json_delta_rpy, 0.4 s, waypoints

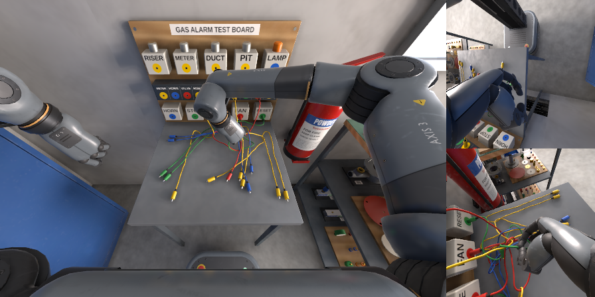R 566 -41 870, 69 4 -72, -51 -69 -52, 0, tips 16 41 106, 24 48 108, 6 45 64, -13 42 57. L 407 372 955, 62 30 -72, 44 63 64, 7, tips 17 -30 107, 25 -63 108, 6 -44 75, -13 -40 67. Base. Head 0 50. Camera 127 0 1281, 65 0 -76, 0 -100 0

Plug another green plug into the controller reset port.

{"right": {"position": {"x": 6.4, "y": -24.4, "z": 34.0}, "rotation": {"roll": -0.1, "pitch": 0.0, "yaw": 0.0}, "thumb": {"thumb_x": 4.3, "thumb_y": 13.3, "thumb_z": -7.6}, "index": {"index_x": -0.8, "index_y": -12.4, "index_z": -9.3}, "middle": {"middle_x": 0.0, "middle_y": 0.5, "middle_z": -0.1}, "ring": {"ring_x": 0.0, "ring_y": 1.0, "ring_z": -1.0}}, "left": {"thumb": {"thumb_x": 0.0, "thumb_y": 0.6, "thumb_z": 0.2}, "index": {"index_x": -0.3, "index_y": 0.0, "index_z": 0.0}, "middle": {"middle_x": 0.0, "middle_y": -0.1, "middle_z": 0.0}, "ring": {"ring_x": -0.2, "ring_y": 0.0, "ring_z": 0.1}}}
